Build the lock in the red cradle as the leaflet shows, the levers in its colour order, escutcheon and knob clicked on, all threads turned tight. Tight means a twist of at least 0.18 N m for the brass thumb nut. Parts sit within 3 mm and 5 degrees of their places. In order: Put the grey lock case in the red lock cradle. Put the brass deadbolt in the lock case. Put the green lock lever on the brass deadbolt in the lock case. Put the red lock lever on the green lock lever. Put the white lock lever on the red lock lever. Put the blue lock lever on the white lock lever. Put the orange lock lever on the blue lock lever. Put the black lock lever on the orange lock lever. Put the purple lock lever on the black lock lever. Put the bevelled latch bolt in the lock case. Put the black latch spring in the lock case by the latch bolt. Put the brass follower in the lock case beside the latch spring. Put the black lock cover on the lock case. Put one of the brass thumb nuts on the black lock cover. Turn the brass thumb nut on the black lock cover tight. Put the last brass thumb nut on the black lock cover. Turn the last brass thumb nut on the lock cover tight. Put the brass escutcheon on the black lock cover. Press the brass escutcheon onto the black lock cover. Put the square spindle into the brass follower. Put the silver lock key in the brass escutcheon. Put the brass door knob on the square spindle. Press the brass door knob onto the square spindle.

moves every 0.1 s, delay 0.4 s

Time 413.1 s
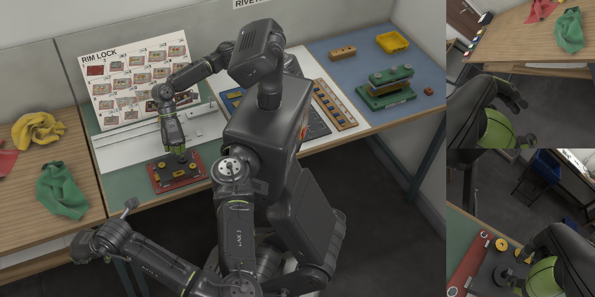C550 R453814514502600497529496404010t515529625i515565625m506544574r490540566l479539559e499763586 L412766388500600500592500461036t515479625i524428626m506428626r490460566l478461560e501731345

Rt500496501i500506502m499500504
Rt499483502i500518502m499503520
Rt500469501i502530501m498525542
Rt500464498i506532498m498548545
Rt501473496i506524496m500551530
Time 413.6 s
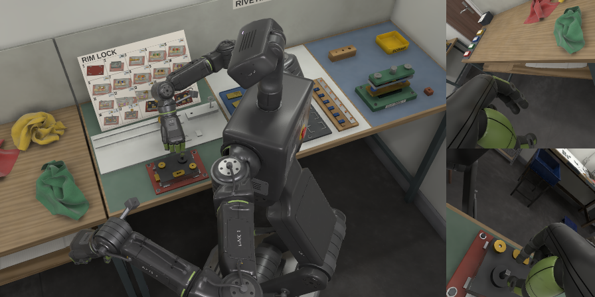C550 R453813514502600497529496404011t515529625i515566626m506543575r490540566l479539559e499763586 L412766388500600500592500461036t515479625i524428626m506428626r490460566l478461560e501731345

Ri506512497m502542510
Rm502522501
hold
R502499501t500505501i501496500m501493499
